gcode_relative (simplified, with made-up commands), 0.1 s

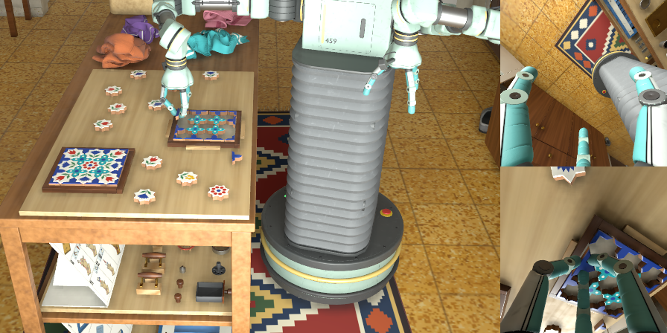R 389 -452 59, 0 0 -100, -24 97 0, 14, tips 0 -13 146, 14 8 147, -14 8 146. L 425 190 224, 0 0 -100, 0 -100 0, 142, tips 0 82 147, 71 -41 147, -71 -41 147. Base. Camera 2071 232 1018, -81 -22 -54, -27 96 1

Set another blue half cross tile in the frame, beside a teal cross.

T1 G91 G1 X0.3 Y0.4 Z0.0 A0.2 B-0.2 C0.2 S0.4
